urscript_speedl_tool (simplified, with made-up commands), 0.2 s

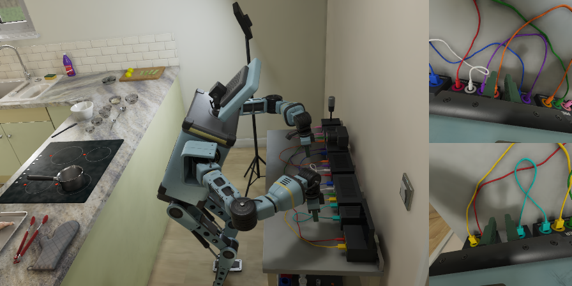R 281 1146 1153, 13 99 -2, 14 0 99, 20. L 346 1146 1614, 13 99 -2, 13 0 99, 19. Base. Camera 1239, -7 53 84, 99 13 0

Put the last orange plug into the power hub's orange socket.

halt
